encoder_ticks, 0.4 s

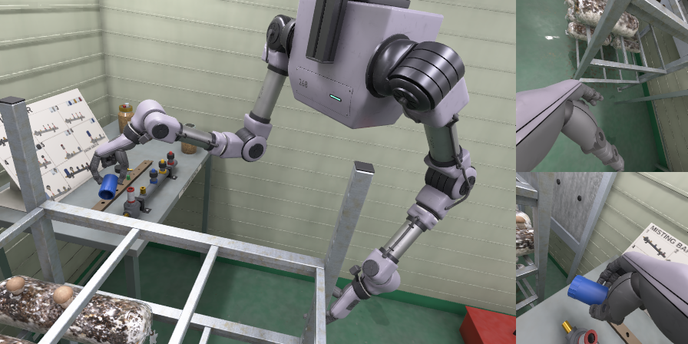R joints 7 2 105 -3 -71 22, 535 -291 1027, 11 13 -98, 94 -32 7, 35, tips 15 21 124, 23 71 125, 5 70 125, -12 42 56, -28 39 52. L joints -49 3 88 89 -21 0, 49 136 758, 29 -85 -44, -56 -52 64, 96, tips 15 12 123, 26 -105 124, 5 -106 125, -16 -106 122, -40 -102 103. Torso joints 788. Base. Camera 635 586 1546, -50 -72 -48, -85 51 13
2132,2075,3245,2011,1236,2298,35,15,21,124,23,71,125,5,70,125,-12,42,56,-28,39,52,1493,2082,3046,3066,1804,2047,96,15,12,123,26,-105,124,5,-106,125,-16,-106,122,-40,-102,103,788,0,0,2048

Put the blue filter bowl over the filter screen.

2046,2019,3318,1945,1379,1939,20,17,41,120,22,62,123,5,59,122,-12,42,56,-27,39,52,1493,2082,3046,3066,1805,2047,96,15,12,123,26,-105,124,5,-106,125,-16,-106,122,-40,-102,103,788,0,0,2048
